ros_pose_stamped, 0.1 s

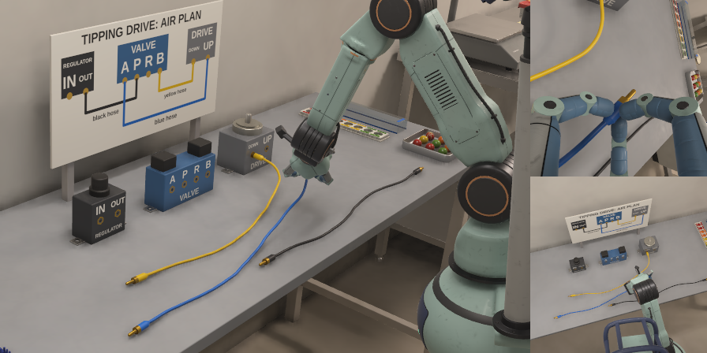R 377 -298 941, 13 -78 -61, -84 -41 34, 10, tips 0 -14 132, 9 5 129, -12 8 132. Base. Camera 76 1590 1769, 19 -89 -41, -96 -25 9
pose: {position: {x: 0.3768, y: -0.2978, z: 0.9412}, orientation: {x: 0.798, y: -0.413, z: 0.263, w: 0.352}}
gripper: {position: 0.0098}
thumb: {thumb_x: 0.0000, thumb_y: -0.0145, thumb_z: 0.1321}
index: {index_x: 0.0088, index_y: 0.0048, index_z: 0.1295}
middle: {middle_x: -0.0120, middle_y: 0.0077, middle_z: 0.1322}
base: {forward: 0.0000, left: 0.0000, turn_left: 0.000}

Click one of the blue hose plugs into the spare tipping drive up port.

pose: {position: {x: 0.3921, y: -0.3230, z: 0.9415}, orientation: {x: 0.826, y: -0.351, z: 0.302, w: 0.322}}
gripper: {position: 0.0005}
thumb: {thumb_x: 0.0000, thumb_y: -0.0034, thumb_z: 0.1241}
index: {index_x: 0.0031, index_y: 0.0018, index_z: 0.1267}
middle: {middle_x: 0.0011, middle_y: -0.0042, middle_z: 0.1193}
